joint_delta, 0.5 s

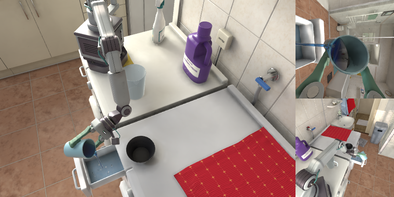R joints 52 87 71 -106 67 -93, 186 -547 959, -46 -85 -27, -41 -7 91, 66. Camera 546 -788 1687, -22 59 -78, 94 35 0

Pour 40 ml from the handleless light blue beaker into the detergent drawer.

R497509487504519472490
